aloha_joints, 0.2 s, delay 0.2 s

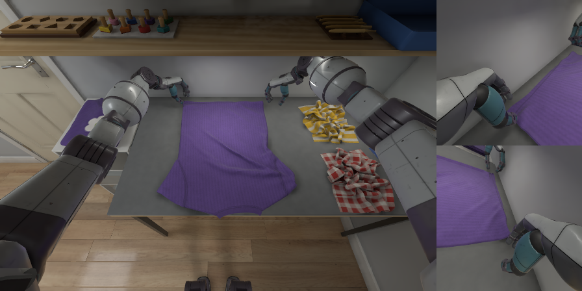R joints 82 31 -65 43 91 -61 -50, 907 -313 864, -8 -9 -99, 62 78 -12, 40, tips 21 27 153, 30 88 155, 6 88 155. L joints 67 21 -31 47 71 -51 -28, 949 197 852, 4 -33 -94, -89 42 -18, 37, tips 21 -30 154, 30 -86 154, 5 -88 155. Torso joints 524. Base. Head 0 54. Camera 155 0 1488, 58 0 -81, 0 -100 0
[1.164, 0.365, -0.546, 0.825, 1.246, -0.895, -0.480, 0.31, 0.021, -0.030, 0.154, 0.030, -0.086, 0.154, 0.005, -0.088, 0.155, 1.431, 0.540, -1.140, 0.744, 1.584, -1.069, -0.875, 0.34, 0.021, 0.027, 0.153, 0.030, 0.088, 0.155, 0.006, 0.088, 0.155, 0.524, 0.000, 0.000, 0.000, 0.000, 0.948]

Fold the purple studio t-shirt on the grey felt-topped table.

[1.190, 0.380, -0.584, 0.849, 1.208, -0.947, -0.484, 0.30, 0.021, -0.030, 0.153, 0.030, -0.087, 0.154, 0.006, -0.087, 0.154, 1.431, 0.540, -1.140, 0.744, 1.584, -1.069, -0.875, 0.34, 0.021, 0.027, 0.153, 0.029, 0.088, 0.155, 0.006, 0.088, 0.155, 0.523, 0.000, 0.000, 0.000, 0.000, 0.947]
